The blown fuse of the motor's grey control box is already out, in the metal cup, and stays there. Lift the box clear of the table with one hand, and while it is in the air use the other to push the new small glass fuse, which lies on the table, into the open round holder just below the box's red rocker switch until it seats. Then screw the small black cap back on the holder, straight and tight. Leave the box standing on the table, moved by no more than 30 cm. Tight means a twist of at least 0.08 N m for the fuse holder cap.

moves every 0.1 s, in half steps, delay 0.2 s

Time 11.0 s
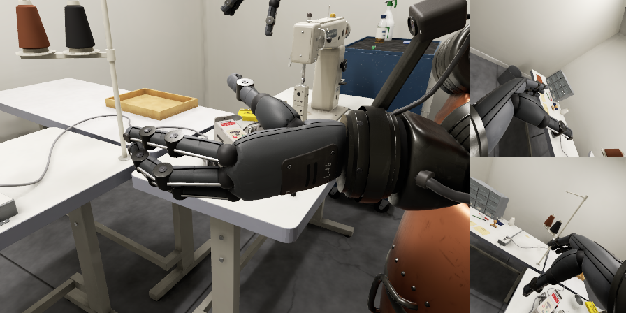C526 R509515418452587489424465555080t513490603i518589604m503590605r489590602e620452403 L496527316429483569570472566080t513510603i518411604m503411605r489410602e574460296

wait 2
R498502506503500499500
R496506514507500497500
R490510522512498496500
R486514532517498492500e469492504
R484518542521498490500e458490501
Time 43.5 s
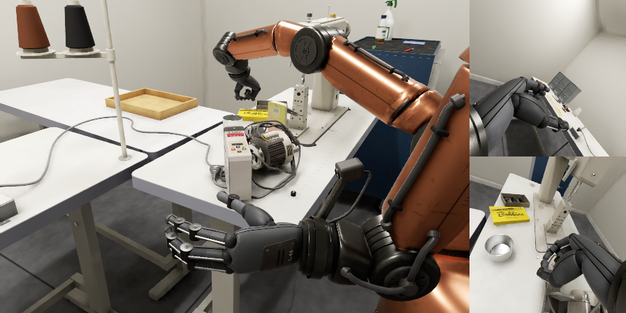C526 R511581525475593526588510546000t515530590i517543592m505538554r492536548e550529442 L495563340424497565565508576058t513493606i518424606m503420605r490418602e572500319

R526466457481476492500 L505500601468488498500e532508571
R528470454481474492500 L505500606468490494500e537508565
R528472454481476492500 L506500607469492489500
R528474454481476492500 L508500608472494484500
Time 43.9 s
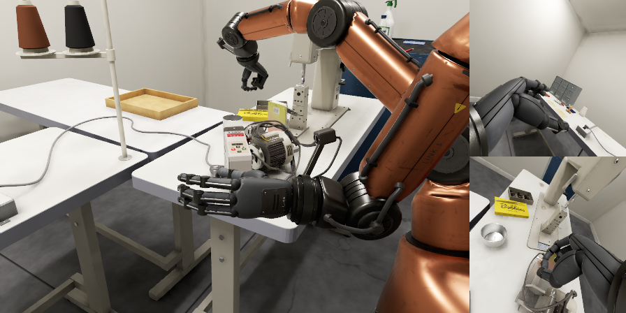C526 R517573516478597509579512560000t515530590i517543592m505538554r492536548e558516438 L495564362419513557559527576071t513502605i518419606m503418605r490418602e578502335

R528474454479476491500 L509500606473498480500
R528472454479476491500 L511500603475502476500
R525472454481474492500 L509502599476506475500
R525472454481474492500 L510502595477510473500
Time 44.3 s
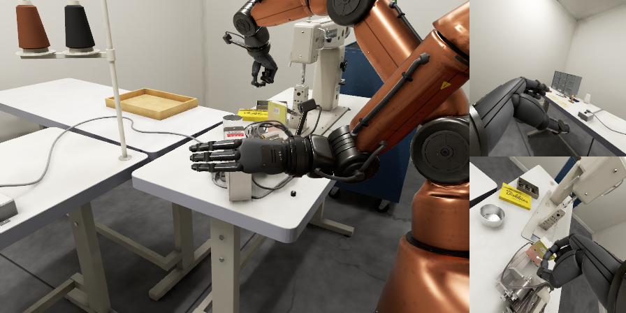C526 R523568505484598492568517572000t515530590i517543592m505538554r492536548e565507433 L497565385422536551562534571072t513503605i518418606m503418605r490418602e585503343

R526474453479476491500 L510502590480514472500
R525474454479476491500 L510504588484518473500
R523478458480476494500 L510504583487522472500
R522482459480476494500 L509504580489524473500
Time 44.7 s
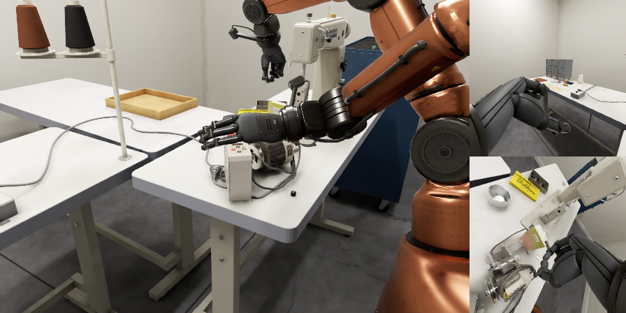C526 R529562495494597476554524581000t515530590i517543592m505538554r492536548e571501429 L499567405436558551574529560072t513503605i518418606m503418605r490418602e585506347

R521486464479476491500 L512504577489526476500
R517490470479474491500 L512504577493528478500
R514496475481474492500 L508506575496530481500
R513500477481476492500 L508508572498532482500
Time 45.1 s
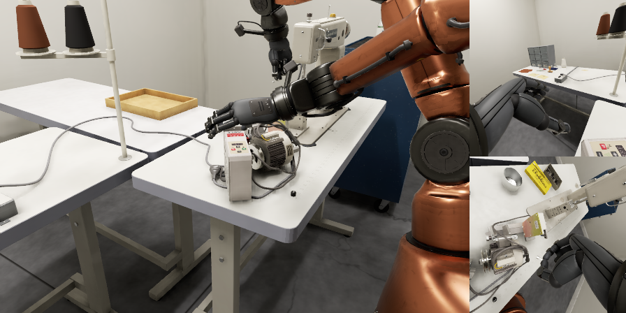C526 R534559487505592462540533585000t515530590i517543592m505538554r492536548e575498427 L502569423459572556589517543072t513503605i518418606m503418605r490418602e581509348

R513500480481476492500 L509510570499532483500
R513500480479476491500 L510512569501532484500
R513500477479476491500 L508518560502526487500
R513502477481476492500 L503528550501518491500
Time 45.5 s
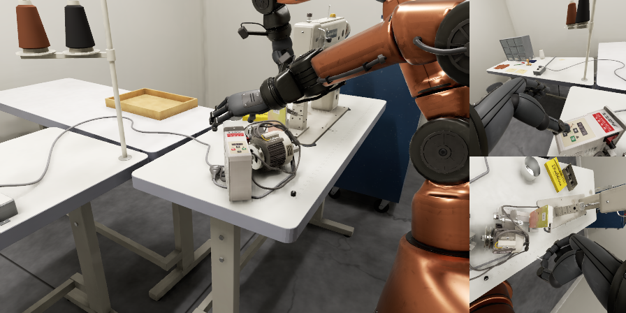C526 R538559482519585451526543586000t515530590i517543592m505538554r492536548e575498427 L505571439483576562598505521072t513503605i518418606m503418605r490418602e572517349

R512500482483478493500 L501536539501512496500
R510500485486482496500 L500538529
R506500487491486496500 L500530519
R505500492494492498500 L500520512500500500500
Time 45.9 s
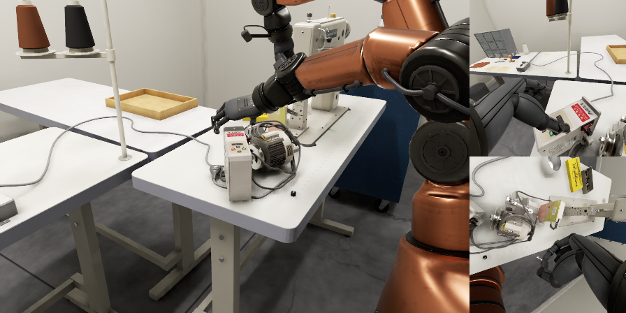C526 R540559478531578446516552584000t515530590i517543592m505538554r492536548e575498427 L505577447492577564599500512072t513503605i518418606m503418605r490418602e568525352

R502498497497496498500 L499510504
R501498498
hold
hold
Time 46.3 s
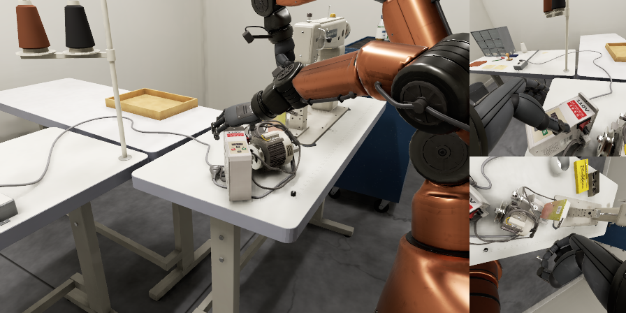C526 R541559476536575445512555583000t515530590i517543592m505538554r492536548e575498427 L505581450492577564599500512072t513503605i518418606m503418605r490418602e568530355

R500500500
hold
L502504501
L503510502
L506520506500502500500
L506530509
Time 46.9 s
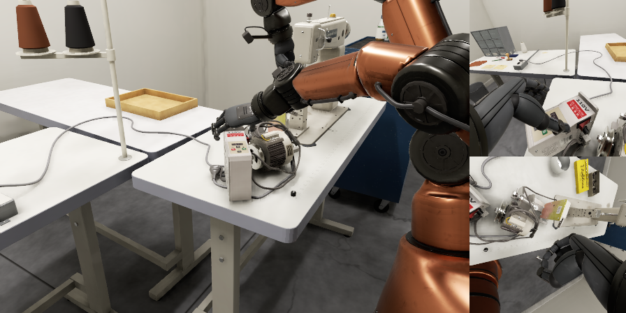C526 R541559476536575445512555583000t515530590i517543592m505538554r492536548e575498427 L506582450492577564599500512072t513503605i518418606m503418605r490418602e568530355

L507536512500502500500
L505536511500502500500
L502536511
L501534510e505524518
